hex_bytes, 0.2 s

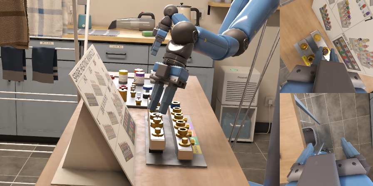R 92 385 2245, -34 94 1, 2 0 100, 94. L 67 353 1136, -30 88 -36, -76 0 65, 27. Base. Camera 1338, 1 27 96, 100 -5 0

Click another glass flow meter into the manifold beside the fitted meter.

80080080080080080000082384372B7F3801819B7C800800800
